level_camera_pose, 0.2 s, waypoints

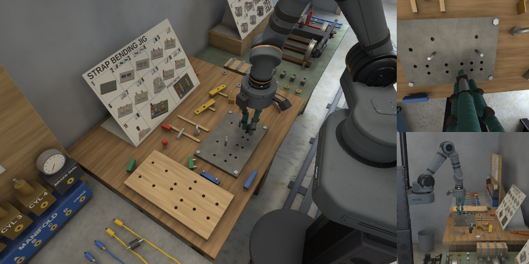R 163 658 554, 0 100 0, -11 0 99, 20. Base. Camera 741, -1 77 63, 100 2 0
R541665389500600500489500599020 B500500500

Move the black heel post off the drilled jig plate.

R536660386500600500489500599011
